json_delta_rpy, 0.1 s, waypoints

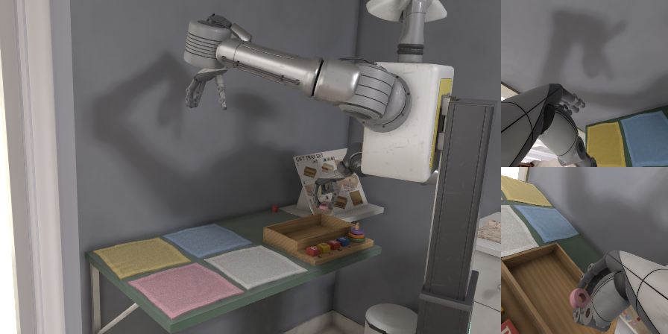R 381 -376 154, 1 0 -100, 100 -4 1, 30, tips 15 26 134, 26 72 135, 7 71 135, -11 47 60. L 675 -17 528, 0 0 -100, -100 0 0, 104, tips 9 10 133, 25 -112 135, 6 -113 135, -11 -113 131. Base. Camera -195 1266 669, 47 -86 -22, -87 -49 4

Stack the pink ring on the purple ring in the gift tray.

{"right": {"position": {"x": -44.2, "y": -20.7, "z": -0.4}, "rotation": {"roll": 0.4, "pitch": 0.6, "yaw": 6.3}, "grip": 0.15, "thumb": {"thumb_x": 0.5, "thumb_y": 20.0, "thumb_z": -5.0}, "index": {"index_x": -1.4, "index_y": -11.2, "index_z": -2.8}, "middle": {"middle_x": -0.7, "middle_y": -7.8, "middle_z": -2.6}, "ring": {"ring_x": 0.2, "ring_y": -0.2, "ring_z": -0.2}}, "left": {"position": {"x": 0.2, "y": 0.0, "z": 0.0}, "rotation": {"roll": 0.0, "pitch": -0.1, "yaw": 0.0}}, "base": {"forward": -0.2, "left": 0.0, "turn_left": 0.0}}
